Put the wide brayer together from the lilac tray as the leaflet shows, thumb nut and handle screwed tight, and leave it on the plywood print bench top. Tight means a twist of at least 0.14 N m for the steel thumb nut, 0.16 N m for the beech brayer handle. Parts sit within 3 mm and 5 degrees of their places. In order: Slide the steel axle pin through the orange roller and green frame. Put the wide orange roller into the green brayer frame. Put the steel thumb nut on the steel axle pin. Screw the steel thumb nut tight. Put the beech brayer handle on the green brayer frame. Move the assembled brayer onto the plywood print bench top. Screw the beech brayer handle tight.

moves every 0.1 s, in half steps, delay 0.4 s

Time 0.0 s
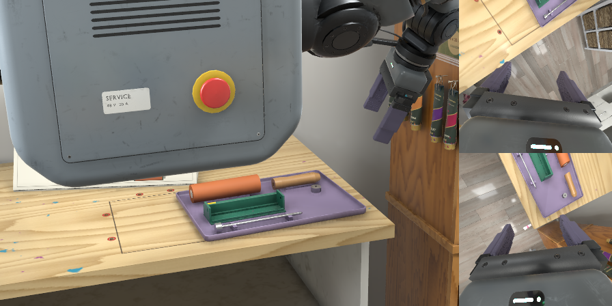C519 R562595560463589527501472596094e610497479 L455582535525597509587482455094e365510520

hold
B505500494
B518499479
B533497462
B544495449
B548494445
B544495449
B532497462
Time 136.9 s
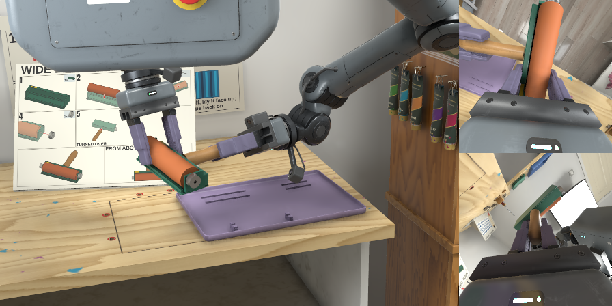C519 R489604558417504444542437435025e586548550 L466604551518596480418503443052e386509574

R499502498404504434500 L500494500516498513500
R500500500404504434500e493516490 L500494500515498512500
R499500498409504438500 L500494500515498512500
R499500498443502461500 L500494500
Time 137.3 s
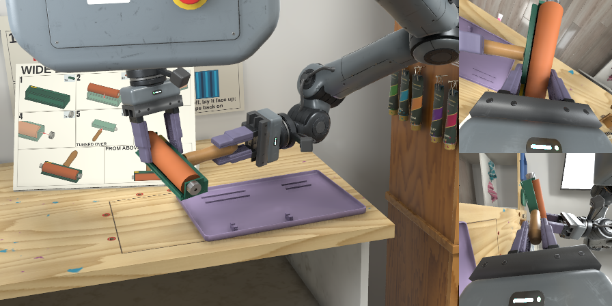C519 R489604557418504443496400499025e585553547 L466603551509599493418503443052e396506577

hold
R500500500498500497500
hold
hold
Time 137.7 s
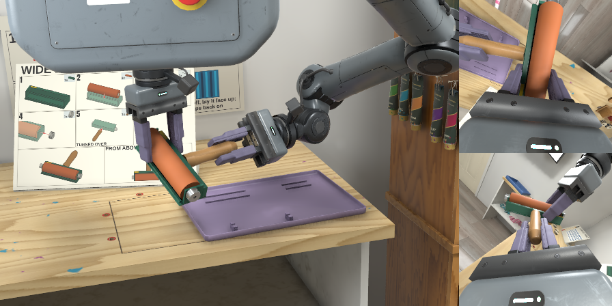C519 R489604557418503443460427555025e583556546 L466602551502600503418503443052e406503578

hold
hold
hold
hold
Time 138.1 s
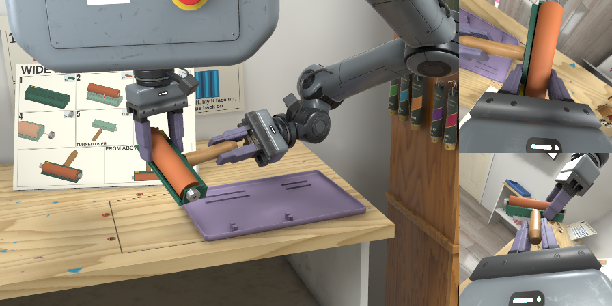C519 R489604558417503444459428556025e583556545 L466602551502600503418503443052e405503578

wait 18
R500502500499500498510
R500502500504500502500
R500502500541498526500 L500500500493498497500
R500500500579496551500 L500502500487498492500
R500498500595496564500 L500502500485500488500
R500500500597496568500 L498502501485502488500
R500500500596496566500 L500502500483502489500
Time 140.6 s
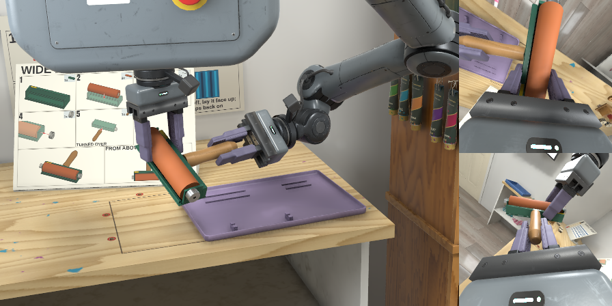C519 R489604557417503444464420548035e583556545 L466602551502600502418502442052e404503578

R499500503596496566500e508470516 L500502500483500489500
R501500502599496566500 L501502502486500490500
R501500502599496566500 L501502502486502490500
R500500500596496566500 L502502499485500488500
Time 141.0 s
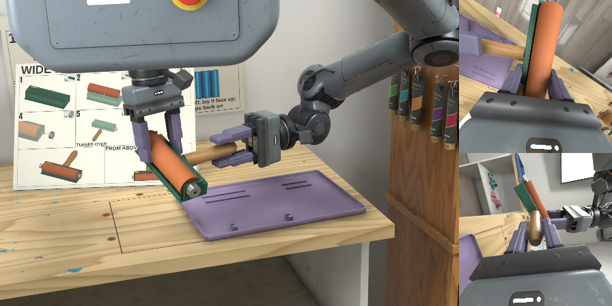C519 R489604557417503444511403478035e585551548 L466603551510599490418502443052e394506577

R500500500596496566500 L500502500485500488500
R500500500596496566500 L498502501486500490500
R500500500596496566500 L500504500486500490500
R500500500596496566500 L500502500485500488500
